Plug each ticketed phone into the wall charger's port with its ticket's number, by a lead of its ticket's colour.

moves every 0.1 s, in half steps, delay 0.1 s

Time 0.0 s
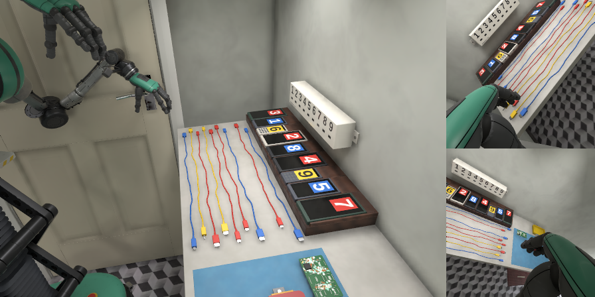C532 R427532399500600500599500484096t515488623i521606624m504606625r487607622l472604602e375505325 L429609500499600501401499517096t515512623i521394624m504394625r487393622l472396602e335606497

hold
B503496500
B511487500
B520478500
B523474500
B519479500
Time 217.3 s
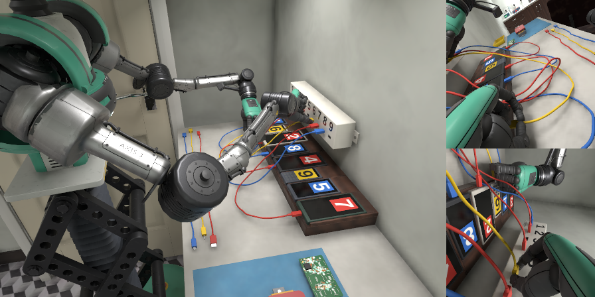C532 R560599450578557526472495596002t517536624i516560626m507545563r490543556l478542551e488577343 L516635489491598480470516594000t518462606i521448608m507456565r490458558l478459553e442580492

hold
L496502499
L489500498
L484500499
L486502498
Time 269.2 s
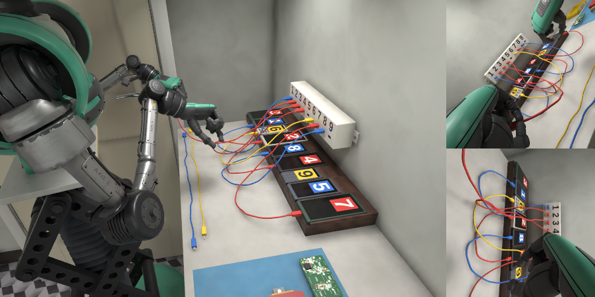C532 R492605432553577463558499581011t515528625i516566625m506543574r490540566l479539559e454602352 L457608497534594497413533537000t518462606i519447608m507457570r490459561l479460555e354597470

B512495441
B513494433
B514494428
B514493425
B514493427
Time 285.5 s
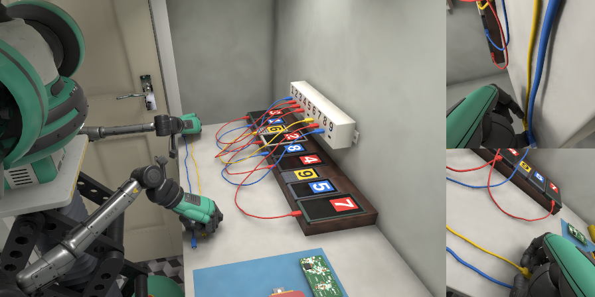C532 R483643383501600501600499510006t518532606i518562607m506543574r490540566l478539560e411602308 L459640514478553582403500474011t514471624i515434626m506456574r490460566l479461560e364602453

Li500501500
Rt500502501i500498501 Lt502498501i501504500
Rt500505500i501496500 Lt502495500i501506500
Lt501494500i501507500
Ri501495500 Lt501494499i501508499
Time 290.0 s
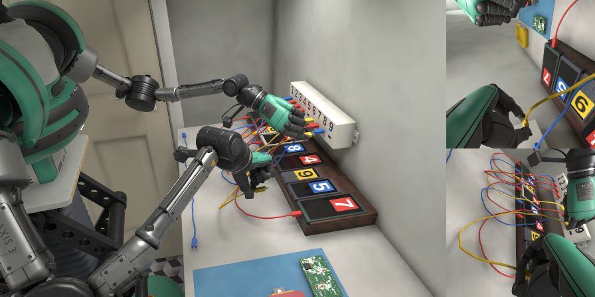C532 R516612381525597493532499595000t518539606i519554608m506544569r490541562l479540556e451586295 L553599424582554517481498598002t514464624i517440626m507455563r490457556l478458551e432583472

L530514506
hold
L500500500t505477491i503524490
Lt504485495i501517494m500500499
Lt504488496i500514495
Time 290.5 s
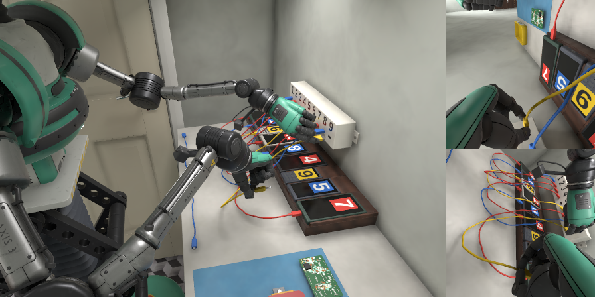C532 R516611381525597493532499595000t518539606i519554608m506544569r490541562l479540556e451586295 L558602425582554516482499598002t515464624i519440627m507455563r490457556l478458551e438580468

Lt504489497i499513496
Lt502490497i502511497
Lt500490497i501510497m500500501
Li501509497
Lt499491497r500500501l500500501
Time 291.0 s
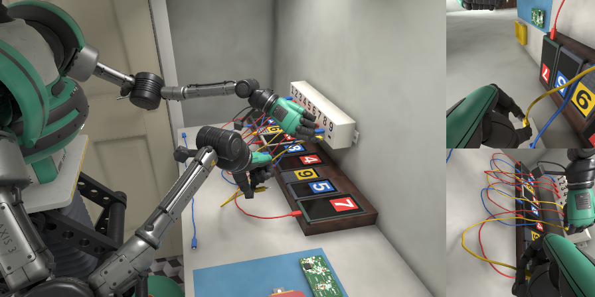C532 R516612381525597493532499595000t518539606i519554608m506544569r490541562l479540556e451586295 L558602425582554516482499598003t517466625i515439626m507455562r490457556l478458551e437580468

Lm500500501r500501501
Lt500492498m500500502l501501501
Li501509498r500501501
hold
Ll500500501
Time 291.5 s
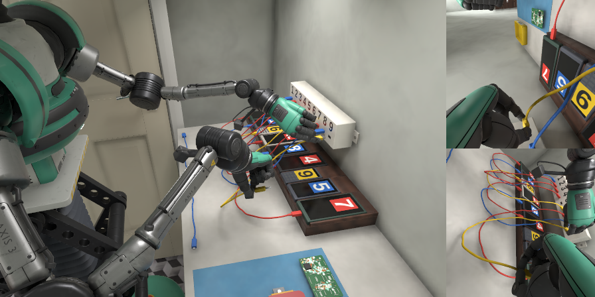C532 R516612381525597493532499595000t518539606i519554608m506544569r490541562l479540556e451586295 L558602425582554516482499598004t516466625i515439626m507455564r490458557l478459552e437580468

L504500498500504500500m500501501r500500501
L511500500499508501500
L514500499500510503500
L513500501500510503500
L508498500
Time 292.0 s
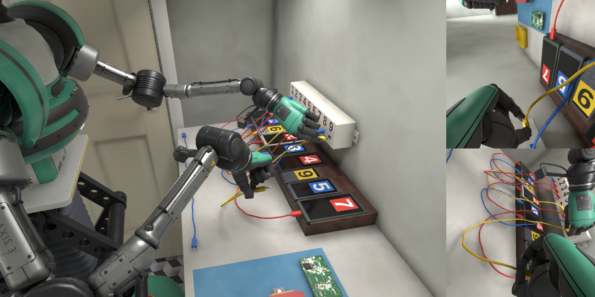C532 R516611381525597493532499595000t518539606i519554608m506544569r490541562l479540556e451586295 L560602424582556511487499599003t516466625i515439627m507456565r490458558l478459553e440578468

L503496500
L500496503500502500500t499492497
L500496508
L500500508
L500504503
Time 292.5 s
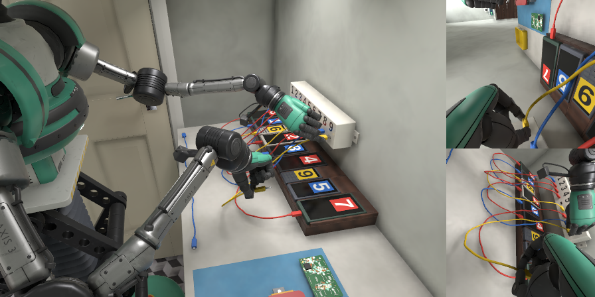C532 R516611381525597493532499595000t518539606i519554608m506544569r490541562l479540556e451586295 L561601425583556509490499599003t515466624i515439627m507456565r490458558l478459553e441576467

L501504499
L504500493
hold
L503496497
L503496500
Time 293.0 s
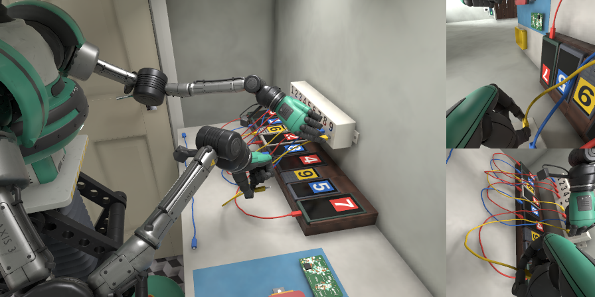C532 R515611381525597493532499595000t518539606i519554608m506544569r490541562l479540556e451586295 L562602425582556509490499599003t515466624i515439627m507456565r490458558l478459553e441576466

L504496501500502500500t500492498
L504500501500504500500t500491498i502511497l501500500
L506500503t500489497i502512496m500499499r500499499l501500499
L507502504500502500500t500488497i502513496m500499498r500499498
L507502504500504500500t500486496i502514495l500499498
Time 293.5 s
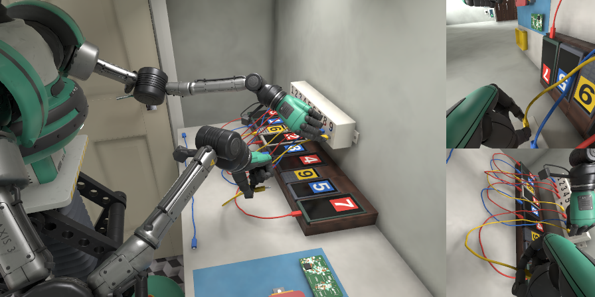C532 R515611381525597493532499595000t518539606i519554608m506544569r490541562l479540556e451586295 L562602425583556507492499600003t515466624i516440626m507456565r490458558l479459553e442575466

Li502515495
Lm500500499r500500499
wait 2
Lt500482494i503517494
Lt501474490i505525489
L507502504t501473489i505526488
L509502505500502500500i505527488
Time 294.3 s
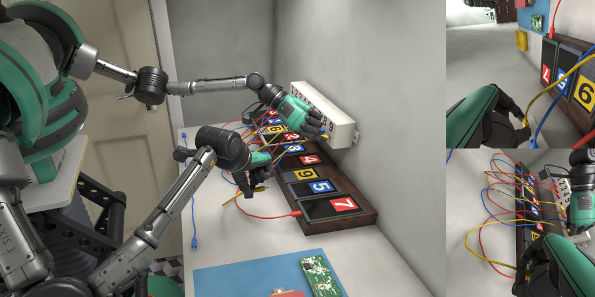C532 R515611381525597493532499595000t518539606i519554608m506544569r490541562l479540556e451586295 L562602425583556506493499600003t516465624i515440626m507455563r490457556l478458551e443575466

L510502504
L510502501
L513502501
L514502502
L513502504
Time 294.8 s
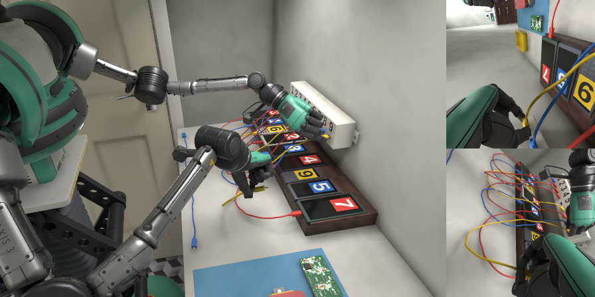C532 R515611381525597493532499595000t518539606i519554608m506544569r490541562l479540556e451586295 L563602425583556505494499600002t516465624i516441626m507455563r490457556l478458551e443574465

hold
hold
L503502500500500500500
hold
hold
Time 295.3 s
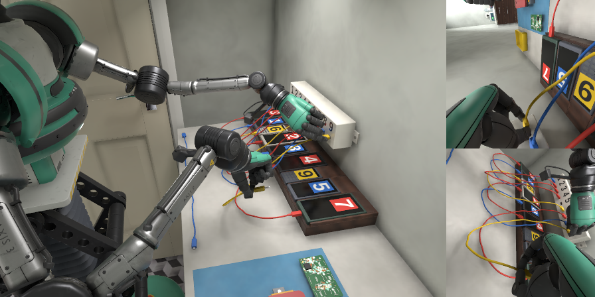C532 R515611381525597493532499595000t518539606i519554608m506544569r490541562l479540556e451586295 L563602426583556505494499600002t516465624i516441626m507455563r490457556l478458551e443574465

hold
L500500500
hold
hold
hold
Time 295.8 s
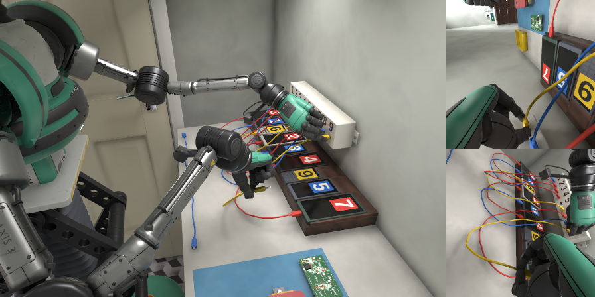C532 R516611381525597493532499595000t518539606i519554608m506544569r490541562l479540556e451586295 L563602426583556505494499600002t515465624i516441626m507455563r490457556l478458551e443574465

L500500500
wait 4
Lt500485495i502515495
Lt500499500i500502500
Lt500501500i500499500
Lt500502500i500499500
Li500499499
Lt500502499i500498499
Lt500506500i499494499m500500502r500502502l500501501
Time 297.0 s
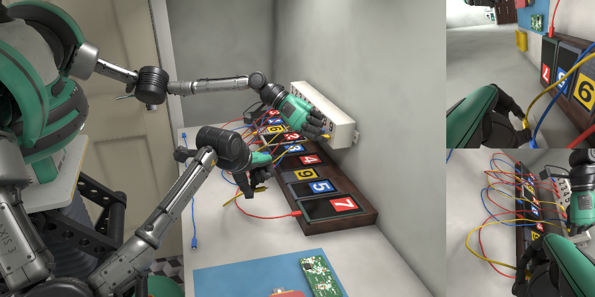C532 R516611381525597493532499595000t518539606i519554608m506544569r490541562l479540556e451586295 L563602426583556505494499600006t515468625i516438626m507455563r490457556l478458551e443575465

Li499496500m500500504r500501504l501502505
Lt500507500m500503506l500501503
Li500501500m499501507r500501506l501501505
Lt500506500m499499504l500501504
Lm500499504r500501505
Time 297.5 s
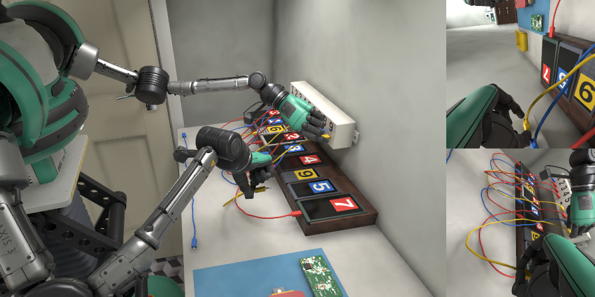C532 R516611381525597493532499595000t518539606i519554608m506544569r490541562l479540556e451586295 L563602425583556505494499600011t514471623i515434626m506457570r490459562l478460556e443574465

R501502514500496500500 L497494503t501505501r500500502
R503506544500490503500 L493480502m500500502r500500502l501500501
R506508573500484503500 L480464501m500500502l501500501
R508512595500480503500 L457452499t501500501
R508514606500478503500 L434460504497508500500t500497500
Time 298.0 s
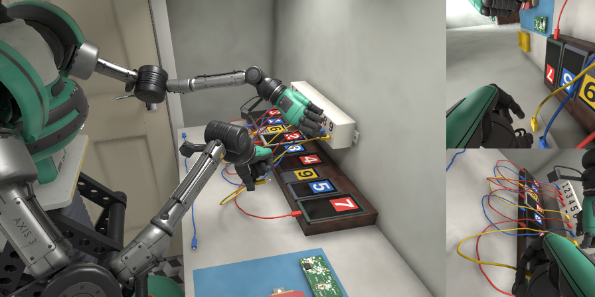C532 R517613392524597495524499597000t518539606i519554608m506544569r490541562l479540556e455588302 L560596425583556505494499600016t515476624i515434626m506456574r490460566l479461559e442574468

R509516609502476504500 L419482523494518500500t500496500
R511524600505476510500 L414504543494528500500
R519540580508478518500 L414518554494532500500
R523554551509480525500 L419524558492534500500
R528562520511484532500 L422526558492534500500
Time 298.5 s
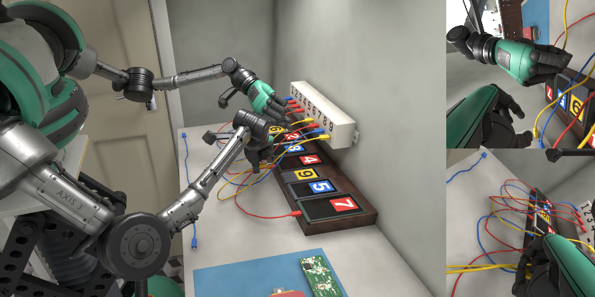C532 R520621417513599502503498600000t518539606i519554608m506544569r490541562l479540556e465588325 L539595434582556486514503599012t515472624i515434626m507457574r490460566l479461559e428579482

R525560499511490532500 L423526557493536502500
R521550489511494526500 L423526557493536502500
R512534490508496518500 L429522554492532500500
R505514494 L442518545494526500500
L460514531496518502500
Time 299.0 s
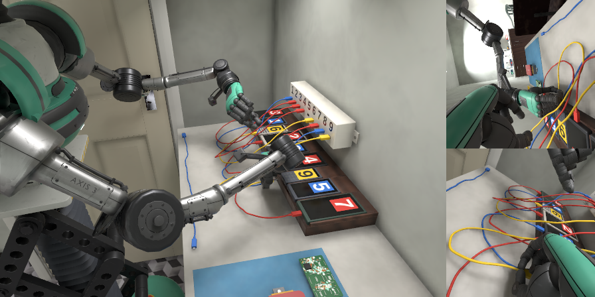C532 R525634417490599510497489599000t518539606i519554608m506544569r490541562l479540556e469585336 L519601447573554459543510590012t515472624i515434626m507457574r490460566l479461559e415581489

L482506513
hold
Rt500505498i500495497
Ri501494496m500500499r500500499l500500499 L500500500
R496498499t500504499i500496498
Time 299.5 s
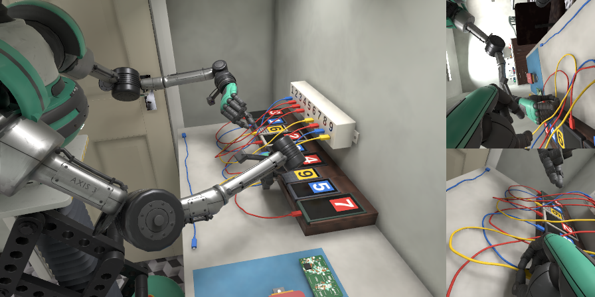C532 R525633417490599510497489599000t518539606i519554608m506544569r490541562l479540556e469585336 L515602450571554454548511587012t515472624i515434626m507457574r490460566l479461559e413581490

R486492498
R479488494
R476486494
R480490495t501504498i501495497m500500501r500500501l500500501
R490494499
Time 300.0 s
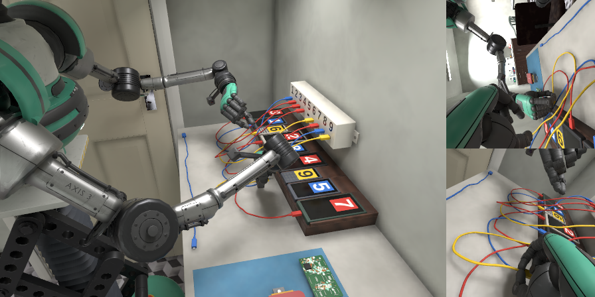C532 R521631416490599510497489599000t517539606i519554609m506544569r490541561l479540555e467587332 L515602450570554454548511587012t515472624i515434626m507457574r490460566l479461559e413581490

hold
Rm500500499r500500499l501500500
Rl501500499
R507502501503500503500
R520508502506500505500m500500499
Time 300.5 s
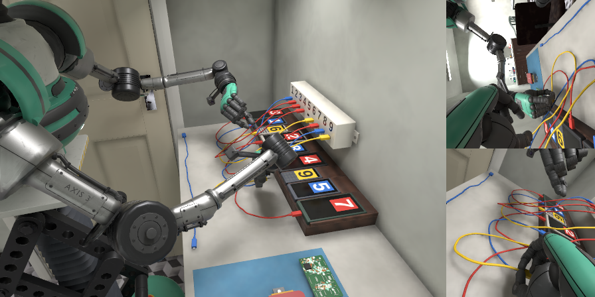C532 R520631416490599510497489599000t517539606i519554609m506543568r490541561l479540555e467588331 L515602450570554454548511587012t515472624i515434626m507457574r490460566l479461559e413581490

R531514504507498507500
R536514506507498504500
R528508505506500503500r500500499l500501499
R517500502
R507494501500500500500
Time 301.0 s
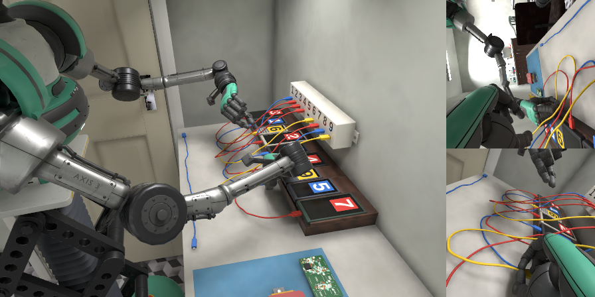C532 R527634417485598516497483599000t517539606i519554609m506543568r490541560l479540554e470584338 L515602450570554454548511587012t515472624i515434626m507457574r490460566l479461559e413581490

R500496503l500500501
R500500503r500500501
R502504504
R503504500
R503502497
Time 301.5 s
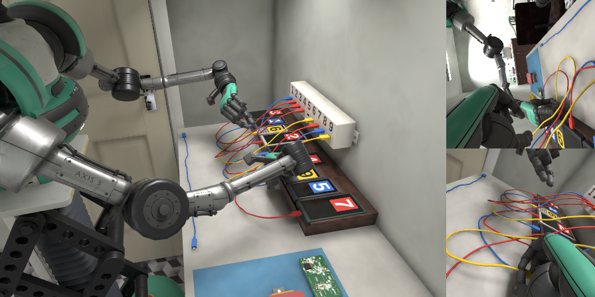C532 R528634418485598516497484599000t517539606i519554609m506543568r490541561l478540555e471583340 L515602450571554454548511587012t515472624i515434626m507457574r490460566l479461559e413581490

R506498497
R508496500
R509496502
Rr500500499l501500499
hold
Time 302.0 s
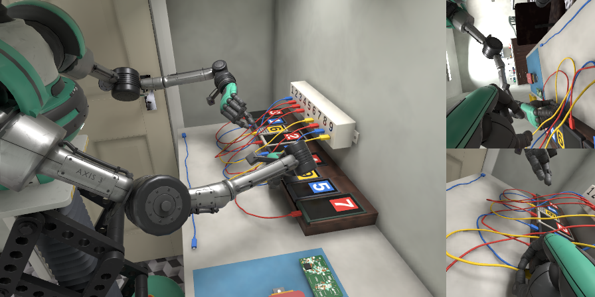C532 R529633418485598516496483599000t518539606i519554609m506543568r490541561l478540555e472582341 L515602450571554454548511587012t515472624i515434626m507457574r490460566l479461559e413581490

hold
R508498500m500500501r500500501l500500501
R516496501
R520496502
R521498503m500500501
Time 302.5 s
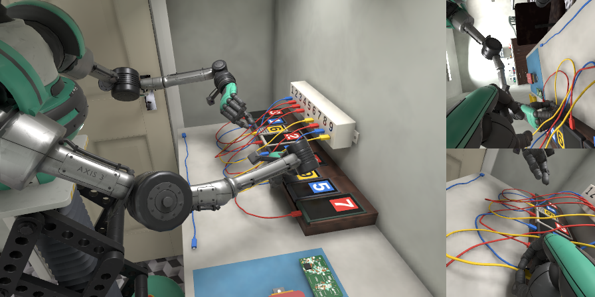C532 R531633418485598516496483599000t518539606i519554609m507543568r490541561l479540555e473581342 L515602450571554454548511587012t515472624i515434626m507457574r490460566l479461559e413581490

R526498502r500500501
R528496502m500500501l500499501
L506502500500500500500
R518498501
R507500498t499506497i501494496r499500499l501500499
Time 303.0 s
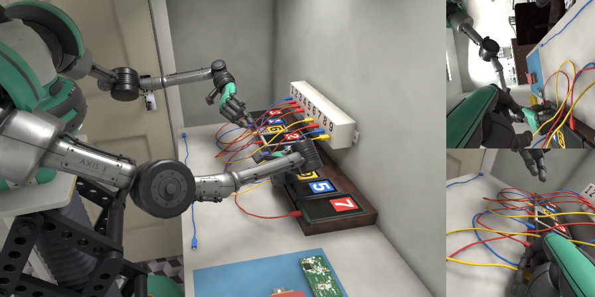C532 R532633419485598516496484599000t519538607i519553609m507543569r490541562l478539556e474578345 L515602450571554454548511587012t515472624i515434626m507457574r490460566l479461559e413581490

R497500497 L504502501
R497502497t499507496i501493495m500501499
R499502499t500505498i501495497l500501499
R499498499
hold
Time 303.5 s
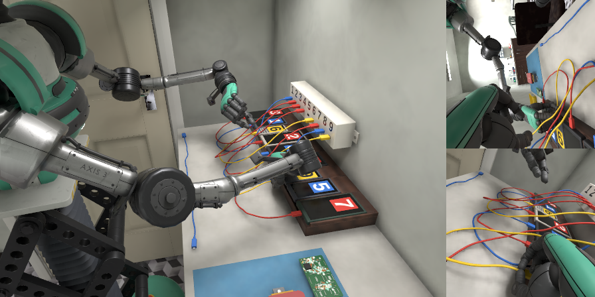C532 R532633418486598516497483599000t518539606i519553609m507544568r490541561l479540555e473580343 L515602450571554454548511587012t515472624i515434626m507457574r490460566l479461559e413581490

Rt500504498i501496497l500500501
R500500500
Rm500499501r500500501
Rt500500499i500501498m500500502r500500502l501500501
Rt500495500i499506499m500499504l500500502
Rt500493501i499508500m500499504r500500502
Rt500493501i499508500r500500502l500500502
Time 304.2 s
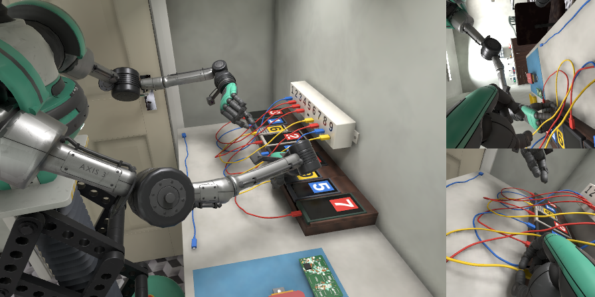C532 R532633418485598516497483599000t518537606i519557607m507543571r490541563l478540557e473580343 L515602450571554454548511587012t515472624i515434626m507457574r490460566l479461559e413581490

Rt500496500i500504500m500500502r500500502
Rt500499500i500501500r500500502
Rr500500502
Rr500499502l501499501
Rr501499502
R500488500 L497500500500496500500
R496466502500500497500 L490504502500486500500
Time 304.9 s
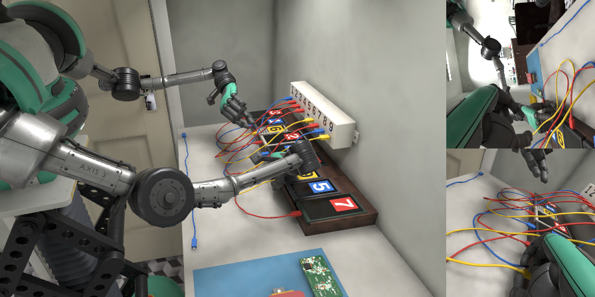C532 R532633418485598516497483599006t518532607i518563608m507543574r490540566l479539559e473580343 L515602450571554454548511587012t515472624i515434626m507457574r490460566l479461559e413581490

R485444505500502492500 L482508505501478501500
R464430513502506483500r499500499 L478508507504470501500e439500522
R451432509501512479500 L475508507504466501500
R444454489497522483500 L473510505503464500500
R448474471494530489500 L475510507503462500500
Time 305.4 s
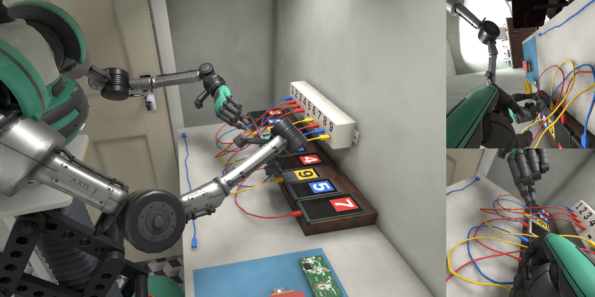C532 R526620420497599516500484599006t518532607i518563608m507543574r490540566l479539559e469585333 L511604452578556472528509596012t515472624i515434626m507457574r490460566l479461559e401581495

R452488461493534493500 L476510508504462501500
R454494458491536495500 L478510507504464501500
R457498458493536496500 L478510507503464500500
R457502458491536498500 L475510507501462501500
R459504456491536498500 L475510507503462503500
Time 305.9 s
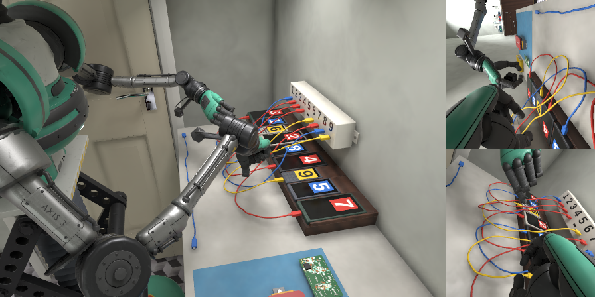C532 R513616410508599508529489595006t518532607i518563608m507543574r490540566l479539559e457592316 L505607455582557502494505600012t515472624i515434626m507457574r490460566l479461559e386577500

R459506456491536498500 L476508505503464500500
R459510456491538498500 L478508507503464500500
R459512456490538496500 L479510511504462501500
R460512455490536496500 L477510516504462501500
R461514456489536498500 L475510518504460501500
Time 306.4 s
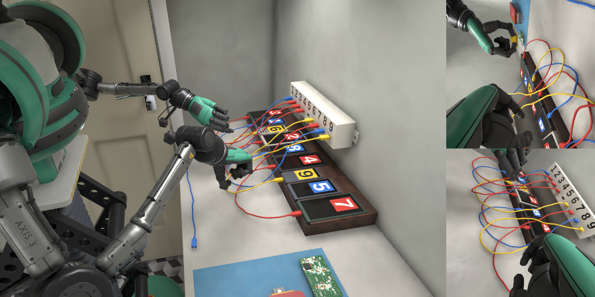C532 R502619398512599498559495580006t518532607i518563608m507543574r490540566l479539559e445596307 L499610458576557531461503592012t515472624i515434626m507457574r490460566l479461559e375583494

R460518458489536498500 L475512521504460501500
R459518456491536498500 L474514522504460501500
R460520455491536498500 L473514524504462501500
R460522455489536498500 L470514527503462503500
R460522458489536498500 L469514528503460503500
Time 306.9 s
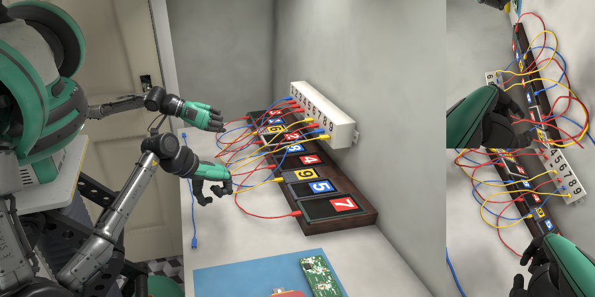C532 R491623386512598486583498556006t518532607i518563608m507543574r490540566l479539559e433598303 L491613464561556556432500573012t515472624i515435626m507457574r490460566l479461559e365596472

R460522458490536496500 L467514532504460501500
R460524458490536496500 L465516535503462500500
R463522460490534496500 L463518537501462501500e484506428
R469518466491528498500 L459518541501462501500e487500455
R478514477493520499500 L457518547503462500500e485496484
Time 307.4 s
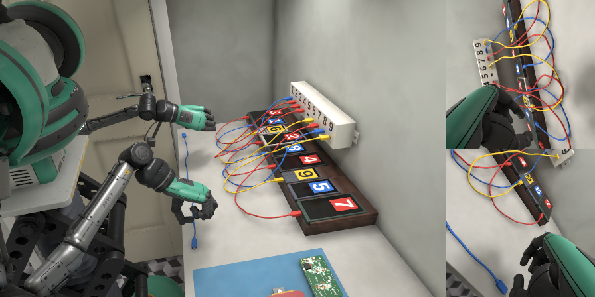C532 R481629374508596475596499526006t518532607i518563608m507543574r490540566l479539559e421600302 L481617474537555575411498545012t515472624i515435626m507457574r490460566l479461559e360601450

R491508489 L454520553503462500500e483492501
L451518559501462501500e486492503
L447518563500462500500e487494488
L445520566501462499500e489496498
L445520566503462500500e490496502
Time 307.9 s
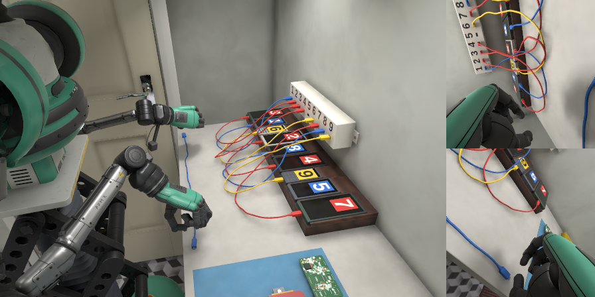C532 R478631371506596472598499517006t518532607i518563608m507543574r490540566l479539559e418600302 L467622489509554584401498512012t515472624i515435626m507457574r490460566l479461559e355599448

L450518563501466501500e497498500
L458514554500472500500e500498500
L470512538500478500500
L484506518
hold
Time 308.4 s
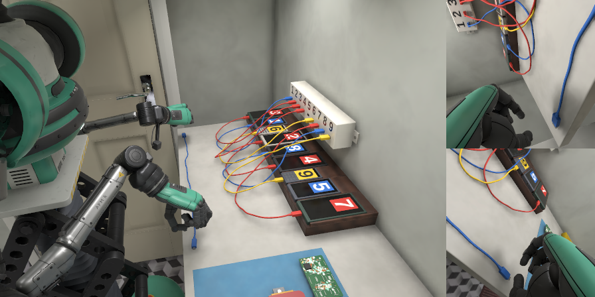C532 R478631371506596471598499518006t518532607i518563608m507543574r490540566l479539559e418600302 L454626504486553583401499484012t515472624i515435626m507457574r490460566l479461559e354598448

L501498499
hold
hold
R499506501509504502500 L503520500500494500500e510504498
R500516503517508502500 L504542501500490500500e517508505
R502522504524510503500 L506554503500488500500e519508515
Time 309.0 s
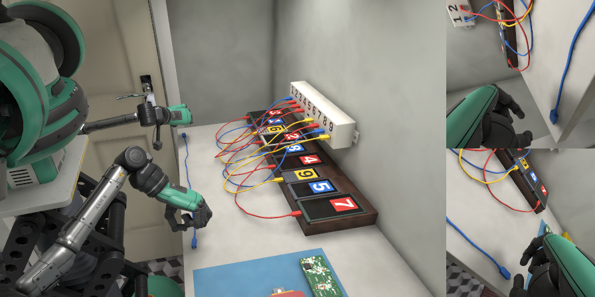C532 R478631371505596474599499517006t518532607i518563608m507543574r490540566l479539559e418599302 L454628505483553583402499481012t515472624i515435626m507457574r490460566l479461559e355599447

R502528507528510505500 L504552504500490500500e519508509
R502528507530510503500 L503542503500494500500e514506499
R500530506526510502500 L500532500
R500528503517506502500 L496518496
R499526501 L491510498
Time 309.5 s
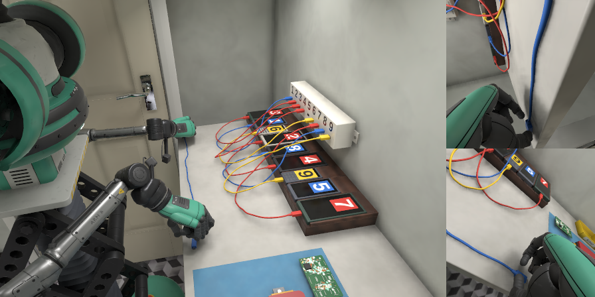C532 R478639374501600497600499507006t518532607i518563608m507543574r490540566l479539559e412597297 L454640506477553582403499474012t515472624i515434626m507457574r490460566l479461559e359601449

R499520499503502500500
R496512499
R497506500
R497504500 Li501503499
Lt502501500
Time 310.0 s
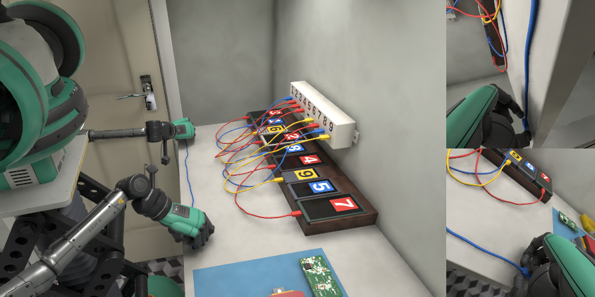C532 R478643374501600501600499506006t518532606i518563607m507543574r490540566l479539559e410596296 L454640505478553582403500474011t514471624i515433626m507456574r490460566l479461559e358600448

hold
Rt500502500i500498501 Lt502499500i501505499
Rt500504500i500496500 L497504500t501497501
L497502500i501505500
Ri501496500 Lt501496500
Rt500502500i501496501 Lt501494500i500505500
Lt501494500i501506500
